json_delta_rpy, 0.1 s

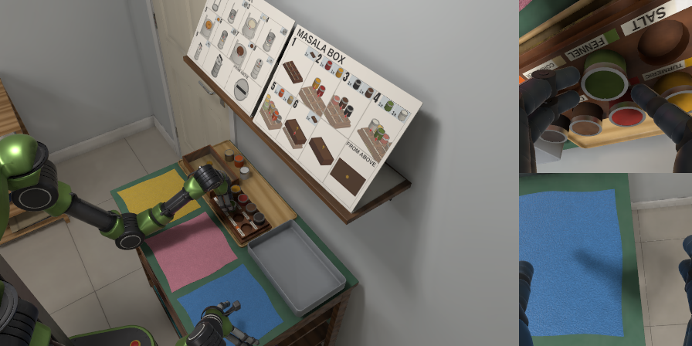R 598 -162 133, 53 21 -82, 37 -93 0, 126, tips 0 -75 146, 12 74 147, -12 74 147. L 647 359 70, 28 -5 -96, 18 98 0, 45, tips 0 32 145, 12 -30 146, -12 -30 146. Base. Camera 554 -700 1343, 14 68 -72, 98 -20 0

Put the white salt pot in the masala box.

{"left": {"position": {"x": -0.1, "y": 0.2, "z": 3.0}, "grip": 0.36}}
